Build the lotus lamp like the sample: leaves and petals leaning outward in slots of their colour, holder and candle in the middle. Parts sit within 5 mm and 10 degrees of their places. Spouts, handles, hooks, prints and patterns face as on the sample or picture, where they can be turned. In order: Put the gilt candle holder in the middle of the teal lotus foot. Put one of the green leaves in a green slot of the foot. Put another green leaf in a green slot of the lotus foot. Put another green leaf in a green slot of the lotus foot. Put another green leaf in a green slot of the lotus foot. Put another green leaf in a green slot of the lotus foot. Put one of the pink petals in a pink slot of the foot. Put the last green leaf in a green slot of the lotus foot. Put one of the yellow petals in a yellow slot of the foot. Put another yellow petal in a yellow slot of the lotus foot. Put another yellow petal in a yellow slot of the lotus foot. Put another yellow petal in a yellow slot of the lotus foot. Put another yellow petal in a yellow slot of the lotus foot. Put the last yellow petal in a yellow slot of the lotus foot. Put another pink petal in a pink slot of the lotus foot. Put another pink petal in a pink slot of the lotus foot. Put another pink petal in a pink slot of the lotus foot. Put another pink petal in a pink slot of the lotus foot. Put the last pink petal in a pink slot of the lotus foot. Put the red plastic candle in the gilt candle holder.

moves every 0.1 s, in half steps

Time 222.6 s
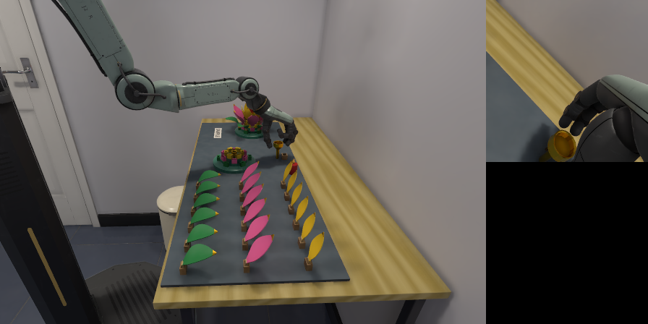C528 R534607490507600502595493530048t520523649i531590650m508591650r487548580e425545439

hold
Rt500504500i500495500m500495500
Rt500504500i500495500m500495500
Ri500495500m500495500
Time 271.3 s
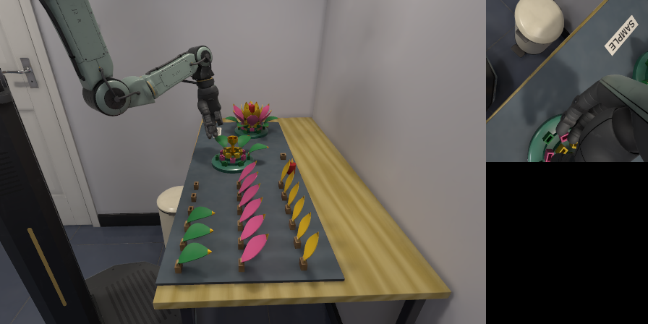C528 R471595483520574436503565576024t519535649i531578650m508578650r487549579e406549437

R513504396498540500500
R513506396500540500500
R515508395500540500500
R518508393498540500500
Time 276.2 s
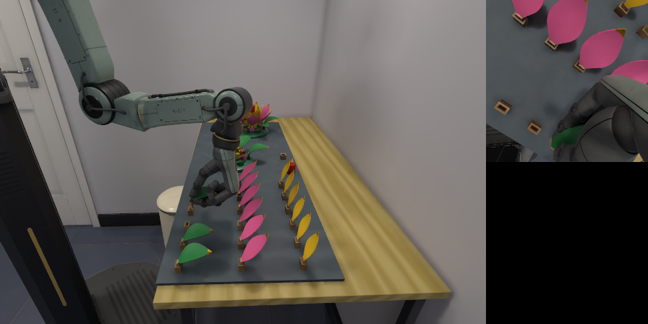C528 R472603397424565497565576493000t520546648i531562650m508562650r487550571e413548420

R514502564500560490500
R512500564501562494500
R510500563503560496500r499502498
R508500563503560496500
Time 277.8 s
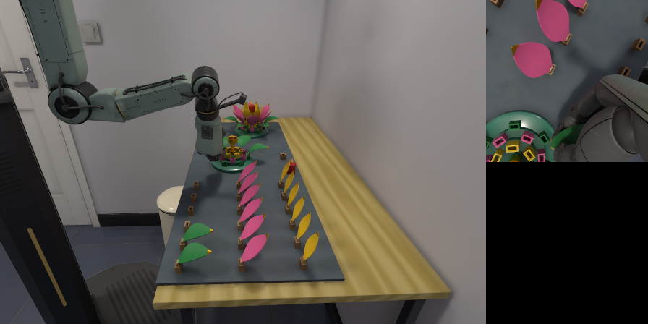C528 R480599458510561578486579440000t520546648i531562650m508562650r486552567e390550424

R502526529504524499500
R502530513502510500500
R502518502
hold
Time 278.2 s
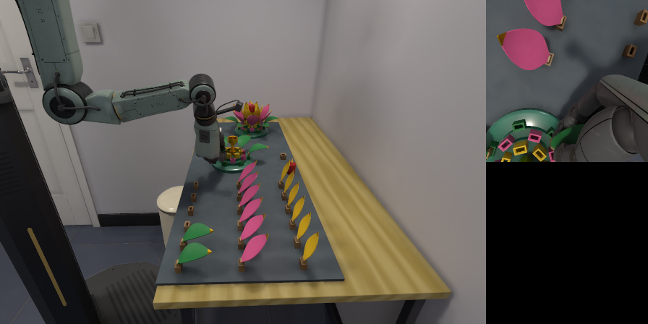C528 R481604463519560578479580444000t520546648i531562650m508562650r486552567e388550424

hold
R500500500
R500502500
R500506500498502502500
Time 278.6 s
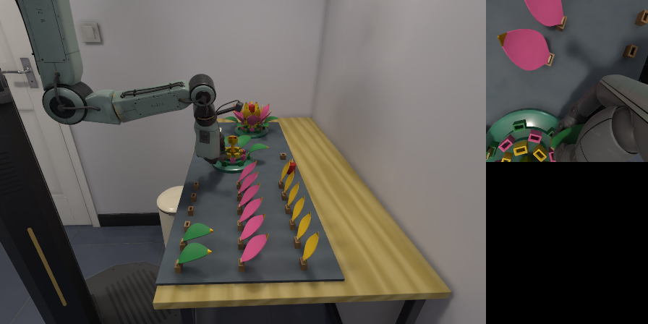C528 R481604462519560578479580444000t520546648i531562650m508562650r486552567e388550424

R502510500493504503500
R502512500
R500514500
R498516500500500502500
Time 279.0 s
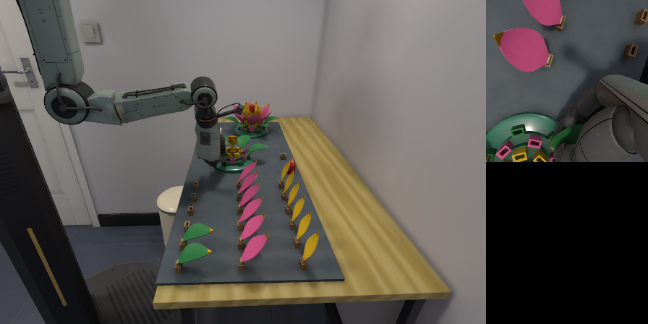C528 R481607462519562576477578442000t520546648i531562650m508562650r486552567e388550424

R498516500
R500514500t500507498
R500510500
hold
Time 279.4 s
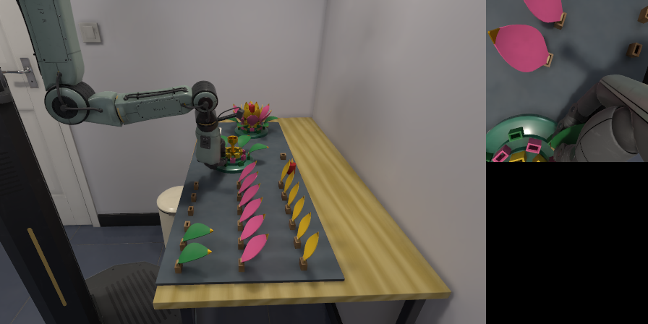C528 R481610462519562576477578442000t519546648i531562650m508562650r486552567e389550424

hold
hold
R500500498t500503499i500498499m500498499
R498500498t500499500i500499500m500499500
Ri500501500m500501500
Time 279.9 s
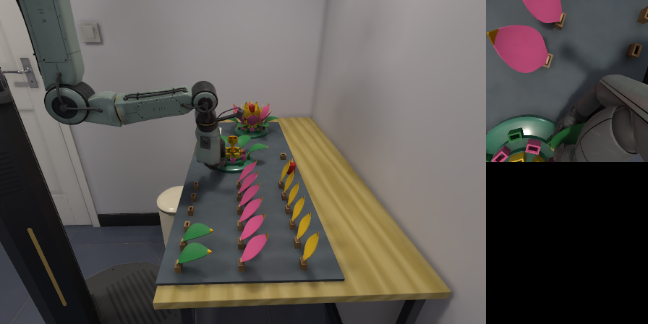C528 R481610462519562576477578442000t519545648i531562650m508562650r486552567e389550424

hold
Rt500499500i500502500m500502500
Ri500502500
Rt500495500i500505500m500505500r500500501
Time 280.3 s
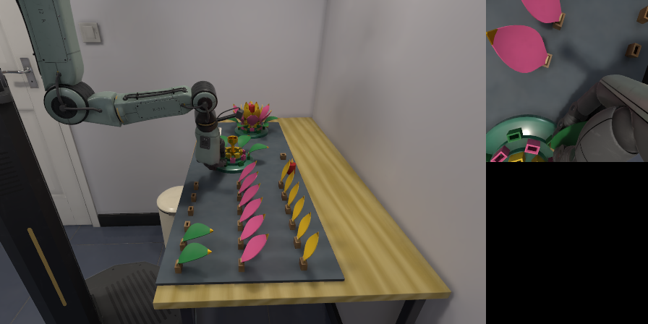C528 R481610462519562576477578442001t519544649i531564650m508564650r486552567e388550424

R500500498t500492500i500511500m500510500r500498505
R496496491497500504500t500490500i500513500m500513500r500499506
R491492482496498507500t500493500i500509500r500499506
R487488465496490507500t500497500r501499506
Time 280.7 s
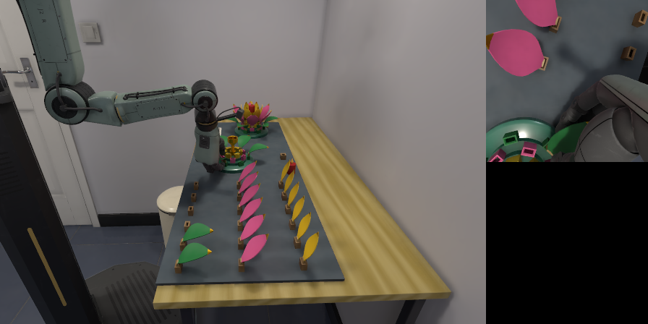C528 R480609460517564575475576440024t519534649i531577650m508577650r486551573e389550424

R482486449496482507500t500501500r501499505
R484486440495474505500r500498505
R491488435495468503500t500501500r500499503
R502490429496460501500
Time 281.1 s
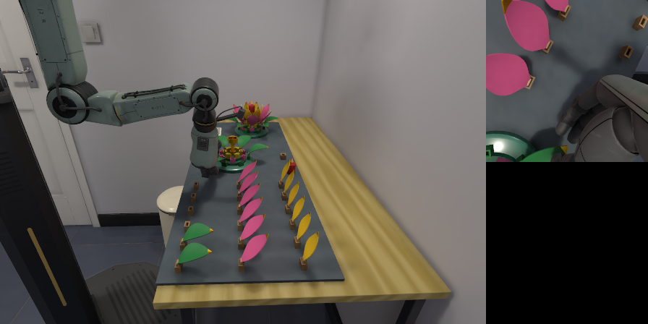C528 R476606447501567575484574434024t519535649i531578650m508578650r486548579e391550425

R512492421494454501500
R517494418492450500500
R519496416492448498500
R519496418493446496500
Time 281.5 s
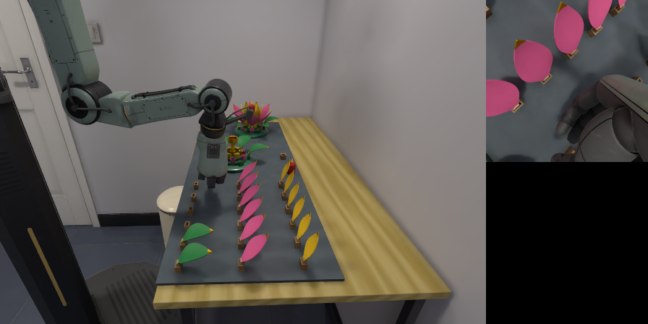C528 R478605429475569567509571430024t519535649i531578650m508578650r487549580e401550424

R521496418493446496500
R520496420492446498500
R520494420492446498500
R518494422493446496500
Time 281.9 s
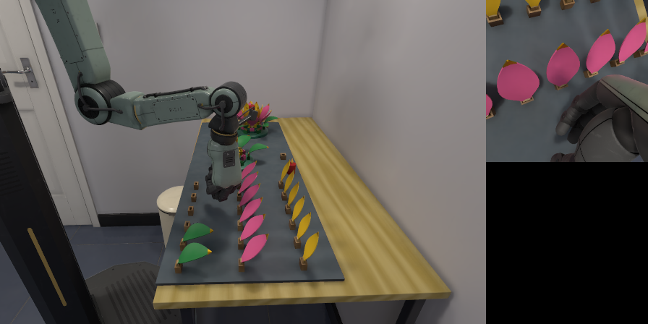C528 R481604411452573549538568437024t519535649i531578650m508578650r487549580e411549421

R518494422495444495500
R517492424495444495500
R515494424495446497500
R515496426496446497500
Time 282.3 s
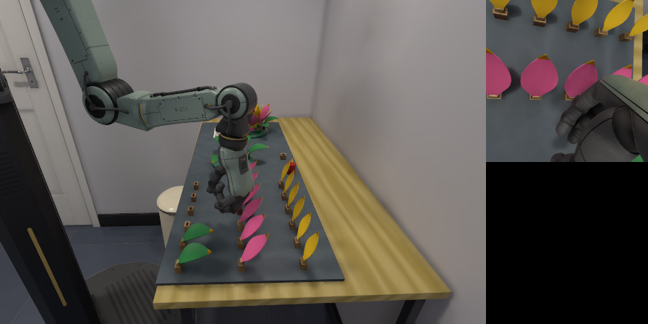C528 R484603393439575523562565456024t519535649i531578650m508578650r487549580e418547417

R513500427496446497500
R508508432498448498500
R500518439500450500500
R489526453503458505500
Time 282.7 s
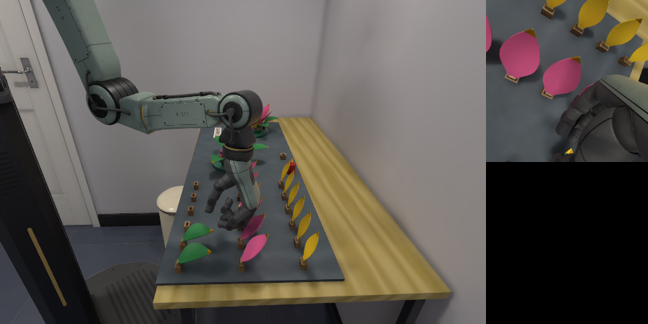C528 R486605376435576498575564484024t519535649i531578650m508578650r487549580e422546413

R478530469502468509500
R467528483504476511500
R455526493503480515500
R449522498505482517500
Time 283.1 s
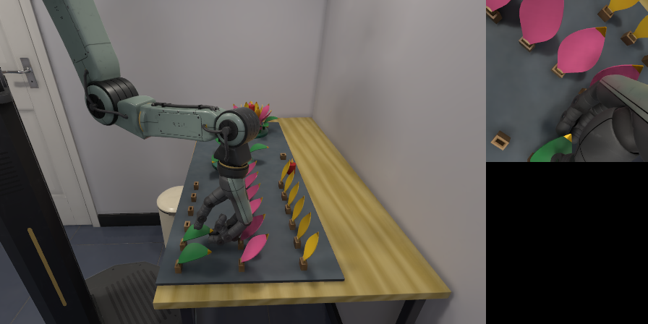C528 R479611371430570486571571501024t519535649i531578650m508578650r487549580e421546412

R451518502504484519500
R465514503502488519500
R481510502503492515500
R494504501
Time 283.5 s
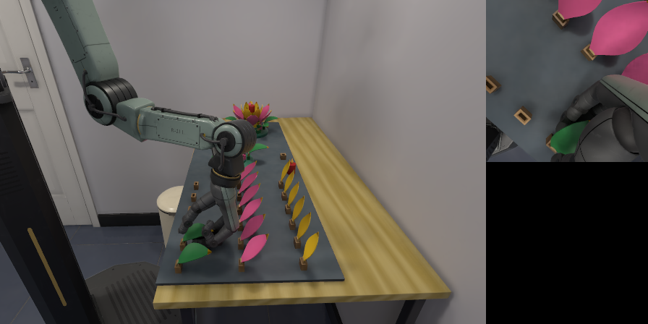C528 R470614371423561481560579509024t519535649i531578650m508578650r487549580e421546412

hold
R498500500500500502500
hold
hold
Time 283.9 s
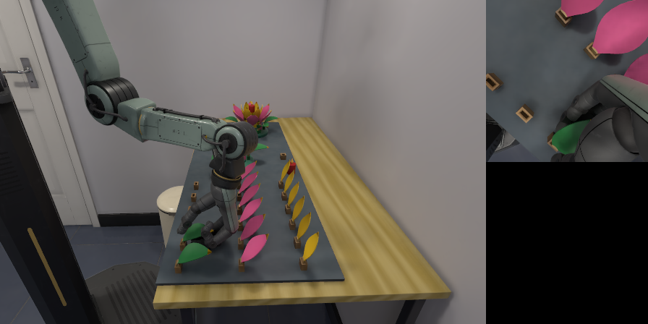C528 R470614371422560481559580510024t519535649i531578650m508578650r487549580e421546412

Rt500501500i500498500m500498500
Rt500504500i500495500m500494500
Ri500495500
Rt500504500i500494500m500494500
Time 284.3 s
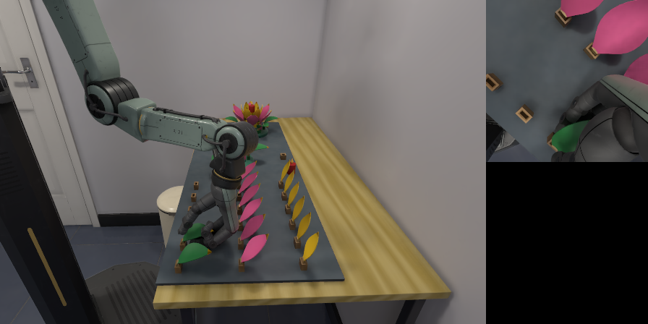C528 R470614371422560481559580510017t519538649i531574650m508573650r487549580e421546412

Rt500504500i500494500m500494500
Rt500504500i500494500m500494500
Rt500504500i500494499m500494499
Rt500504500i500494499m500494499
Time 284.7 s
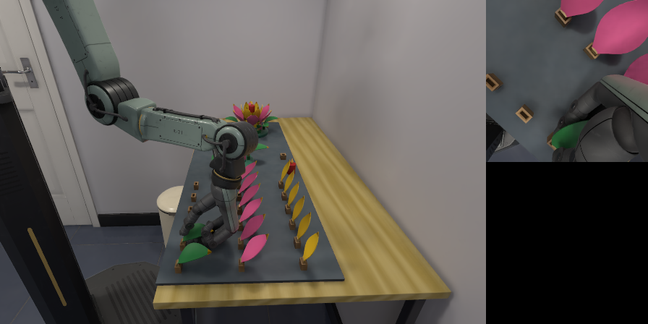C528 R470614371422560481559580510005t520542649i531566650m508566650r487549580e421546412

Rt500504500i500495500
Rt500504500
Rt500501500i499500500m501500500
Rt500504498i499499499m500498499r500500499
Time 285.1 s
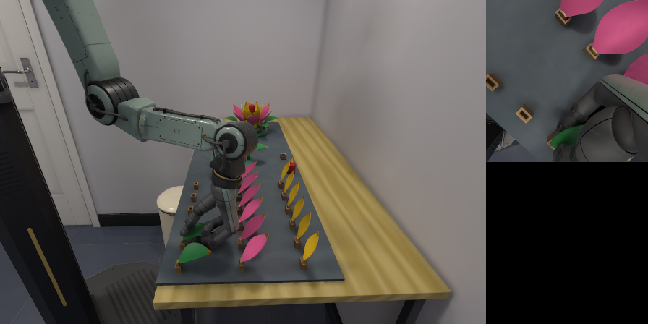C528 R470614371422560481559580510000t520545649i531563650m508563650r487549580e421546412

R500498500t501507497i499497498m500497498r500500496
R500482500
R500464500m499496499r500500496
R499454506500496500500r500500497
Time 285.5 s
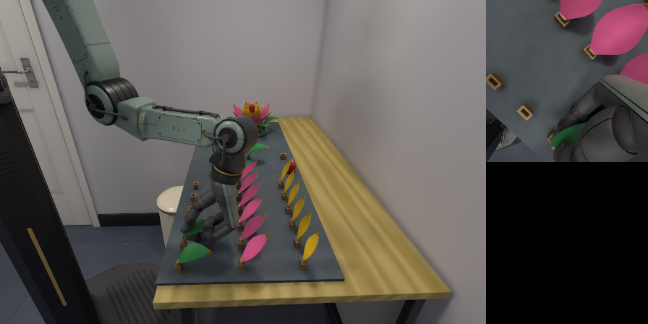C528 R470610371422560481559580510000t520546648i531562649m508562649r487549576e421546412

R499452514500490500500r500500497
R499458535500476500500r500501497
R499464555502462500500
R496474571502452500500r500501497
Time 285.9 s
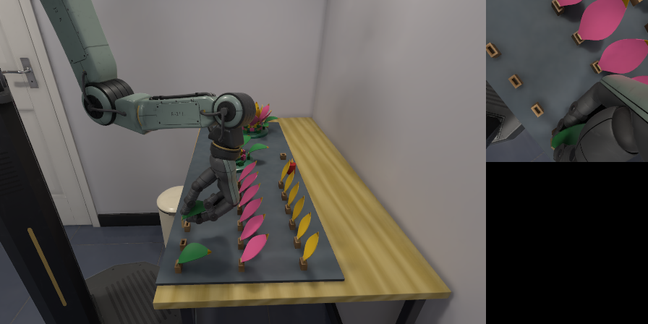C528 R470601378427561468557579520000t520546648i531562649m508561650r487550572e416548416

R497484575502446500500
R495490575502444500500r500501497
R495490575504446501500
R495490575504446501500
